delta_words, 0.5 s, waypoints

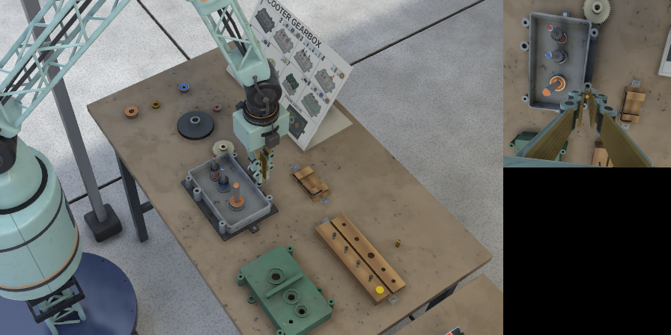R 27 1438 1073, 1 100 -1, 84 0 55, 8. Camera 1547, 0 80 60, 100 0 0

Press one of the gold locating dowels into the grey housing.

R left 4 down 3 away 6 tipaway 1 tipleft 1 close 8
